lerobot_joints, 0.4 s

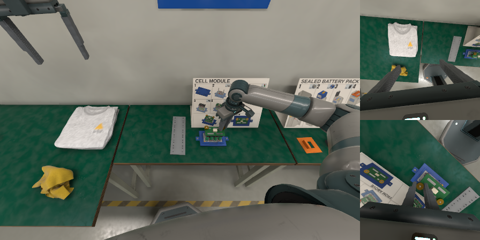R joints 49 58 -65 115 67 -89 34, 504 -343 900, 1 0 -100, -31 95 0, 24. L joints 120 38 -102 86 112 -98 47, 637 258 1300, 0 0 -100, 0 -100 0, 128. Torso joints 817. Base. Camera 129 -17 1534, 59 -13 -79, -22 -98 0
{"right_j1.pos": 49.3, "right_j2.pos": 58.5, "right_j3.pos": -64.9, "right_j4.pos": 115.2, "right_j5.pos": 66.7, "right_j6.pos": -88.7, "right_j7.pos": 34.2, "right_grip.pos": 18, "left_j1.pos": 119.6, "left_j2.pos": 38.4, "left_j3.pos": -102.2, "left_j4.pos": 86.2, "left_j5.pos": 112.4, "left_j6.pos": -98.1, "left_j7.pos": 47.0, "left_grip.pos": 100, "t1.pos": 816.7, "forward.pos": 0.0, "left.pos": 0.0, "turn_left.pos": 0.0}

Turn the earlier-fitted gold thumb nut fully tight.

{"right_j1.pos": 49.1, "right_j2.pos": 58.4, "right_j3.pos": -64.6, "right_j4.pos": 115.1, "right_j5.pos": 66.9, "right_j6.pos": -89.0, "right_j7.pos": 45.8, "right_grip.pos": 0, "left_j1.pos": 119.6, "left_j2.pos": 38.4, "left_j3.pos": -102.2, "left_j4.pos": 86.2, "left_j5.pos": 112.4, "left_j6.pos": -98.1, "left_j7.pos": 47.1, "left_grip.pos": 100, "t1.pos": 816.7, "forward.pos": 0.1, "left.pos": 0.0, "turn_left.pos": 0.0}
